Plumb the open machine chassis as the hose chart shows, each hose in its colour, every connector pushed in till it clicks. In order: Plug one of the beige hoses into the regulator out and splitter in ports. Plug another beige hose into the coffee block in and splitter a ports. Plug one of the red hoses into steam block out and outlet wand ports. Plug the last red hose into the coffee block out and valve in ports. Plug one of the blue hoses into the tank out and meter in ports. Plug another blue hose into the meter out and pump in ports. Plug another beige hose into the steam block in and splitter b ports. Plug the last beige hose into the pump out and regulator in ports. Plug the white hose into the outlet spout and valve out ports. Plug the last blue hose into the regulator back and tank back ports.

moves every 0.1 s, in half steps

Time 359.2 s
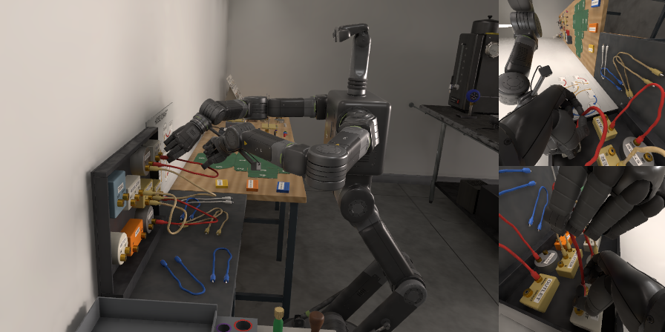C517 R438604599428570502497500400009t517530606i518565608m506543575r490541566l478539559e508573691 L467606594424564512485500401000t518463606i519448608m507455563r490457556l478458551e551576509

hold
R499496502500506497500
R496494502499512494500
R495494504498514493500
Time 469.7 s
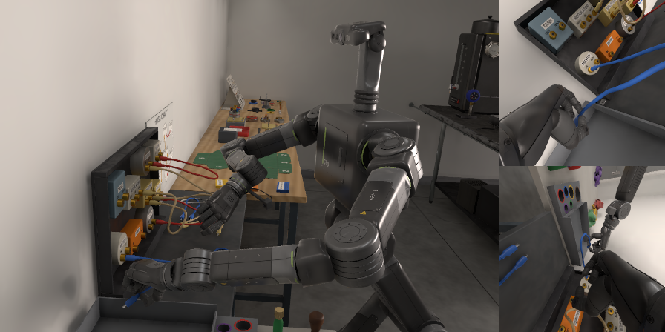C517 R473633532428569502498500400012t517528606i518566608m506543575r490540566l479539560e493605632 L444645471457590511570541441000t517462606i519445608m507456569r490459561l479460555e553592432

L514438525473526503500i501505498m500500501
L515444531474526505500t501495497i501505497
L515446534475526507500t501494497i501506497m500500499r500500499l500500499e492452494
L515450534474526508500m500500497r500499497l500499498e492458497
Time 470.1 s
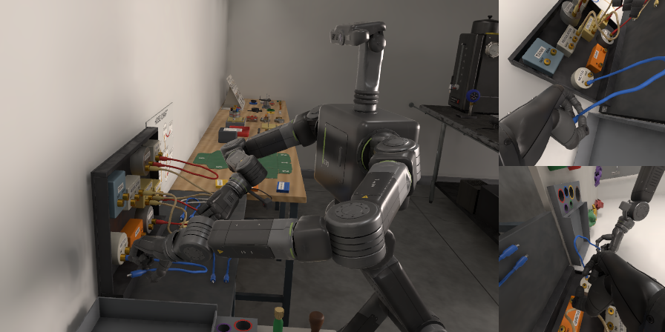C517 R473633532428569502498500400012t517528606i518566608m506543575r490540566l479539560e493605632 L447634476455589502556530423000t518462606i519446608m507456568r490459561l478460555e552582430

L512452534476526509500t500493497i501507497e490468500
L513456537477526511500m500500497r500499497l501499498
L513458537477528511500m500500497r500499497l500499498
L513454537478528513500t501492496
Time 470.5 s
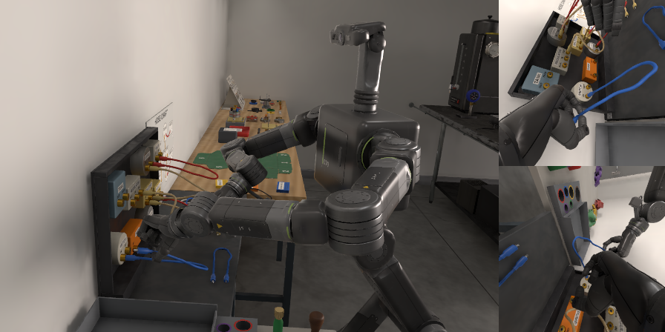C517 R473633532428569502498500400012t517528606i518566608m506543575r490540566l479539560e493605632 L449626483448585496538519410000t518462606i519446608m507456564r490458557l478458552e551576430

L511454538479528515500m500499498l500500498
L510456540481528516500
L507458545482528517500
L501456548484528518500
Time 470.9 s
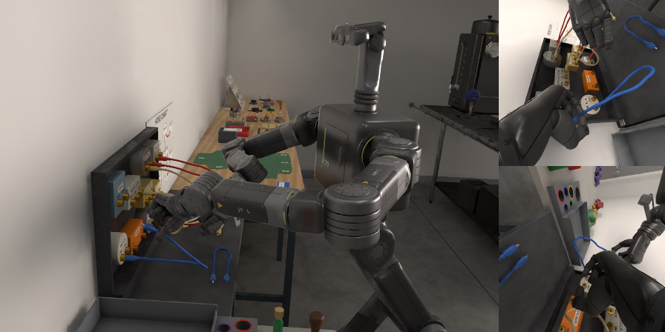C517 R473633532428569502498500400012t517528606i518566608m506543575r490540566l479539560e493605632 L450617491438578497517510402000t518462606i519446608m507455563r490457556l478459551e549573431

L495458551484528518500r499499499
L482460559484528518500e463486523
L469468559488524516500
L457476545493514510500
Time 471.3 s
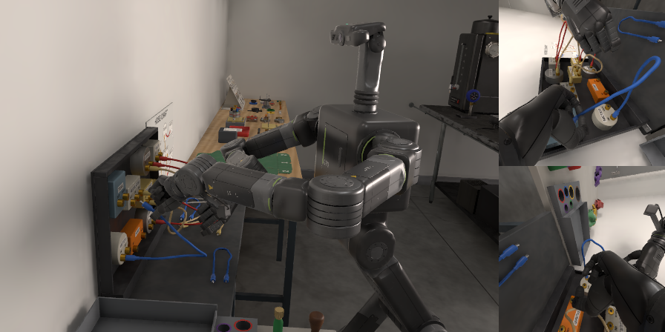C517 R473633532428569502498500400012t517528606i518566608m506543575r490540566l479539560e493605632 L445609503429570502499501400000t518462606i519446608m507455563r490457556l478459551e543571435

L458486526496506505500i502507496
L476492512
Li501507496
L503498502502500501500
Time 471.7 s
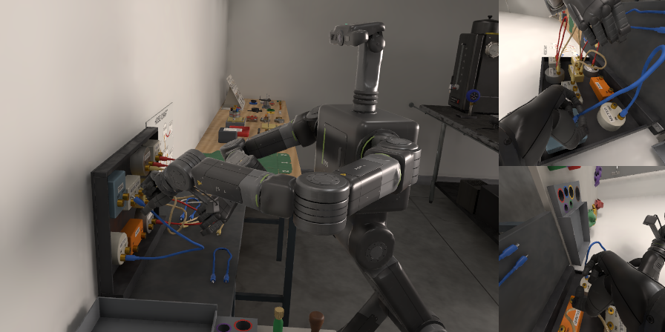C517 R473633532428569502498500400012t517528606i518566608m506543575r490540566l479539560e493605632 L440608505428569502497500400000t518462606i519446608m507455563r490457556l478459551e537572439

hold
L502498501
hold
hold
hold
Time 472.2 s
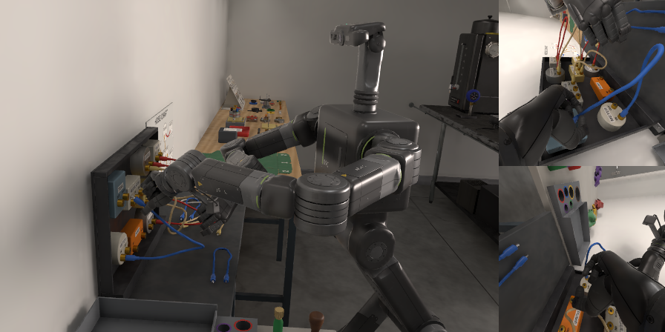C517 R473633532428569502498500400012t517528606i518566608m506543575r490540566l479539560e493605632 L440608505428569502497500400000t518462606i519446608m507455563r490457556l478459551e537572439

hold
Re514524498
Re526546495
Re532554494
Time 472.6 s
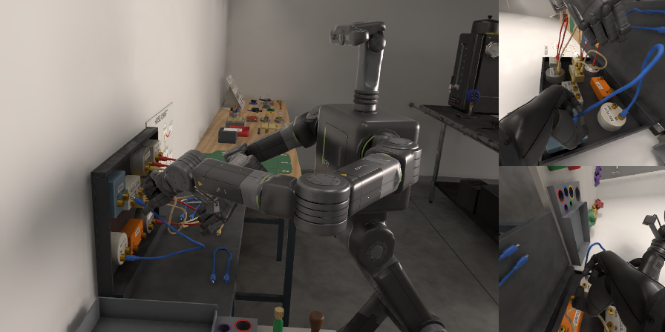C517 R473633532428570502498500400012t517528606i518566608m506543575r490540566l479539560e496610631 L440608505428569502497500400000t518462606i519446608m507455563r490457556l478459551e538572439

Re532552491
hold
hold
hold
hold
